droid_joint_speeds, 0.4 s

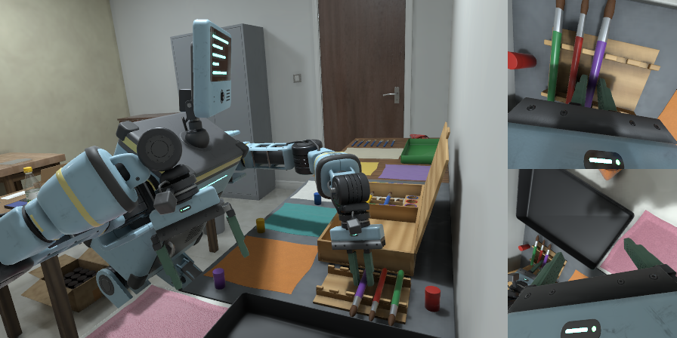R joints 150 81 -83 124 -83 99 -87, 435 -390 201, 33 0 -94, -72 -65 -25, 110. L joints 128 -3 -95 58 -86 69 -32, 632 -96 33, 17 -25 -95, -98 2 -18, 20. Torso joints 274. Base. Camera 759 -816 495, -45 86 -25, 89 44 -9

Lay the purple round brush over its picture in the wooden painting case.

[0.00, 0.00, 0.00, 0.00, 0.00, 0.00, 0.00, 0.00, 0.00, 0.00, 0.00, 0.00, 0.00, 0.00, 0.00, 0.91, 0.000, 0.000, 0.000, 0.000]
